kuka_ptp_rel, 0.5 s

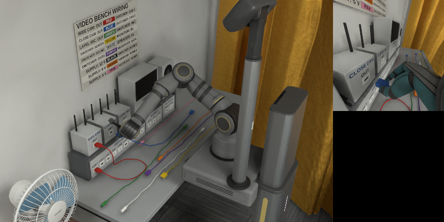R joints 8 57 65 106 82 -99 13, 489 168 172, 65 1 -76, 1 -100 0, 7, tips 15 26 104, 13 53 106, 6 38 53. Torso joints 591. Base. Camera -455 1285 1174, 46 -72 -52, -84 -54 0

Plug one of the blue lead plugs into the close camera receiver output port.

PTP_REL {A1 -0.65, A2 0.66, A3 -0.90, A4 -2.30, A5 -0.58, A6 0.62, A7 -1.05}
GRIP(0.0)
